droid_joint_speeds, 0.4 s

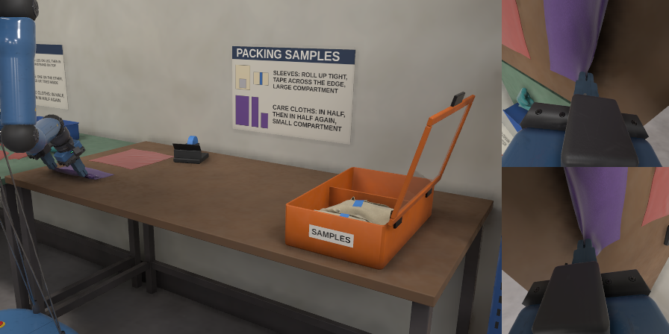R joints -39 -21 112 -19 -70 -47, 360 -75 32, 48 -1 -88, 88 0 48, 2. L joints -32 -24 114 -17 -66 -54, 362 108 31, 48 1 -87, -87 -1 -48, 2. Torso joints 766. Base. Camera -803 -1603 560, 80 53 -27, 55 -83 0

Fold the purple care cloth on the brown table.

[-0.05, -0.04, -0.04, -0.01, 0.04, 0.08, 1.00, -0.04, -0.04, -0.05, -0.01, 0.07, 0.07, 1.00, 0.000, 0.000, 0.000, 0.000]
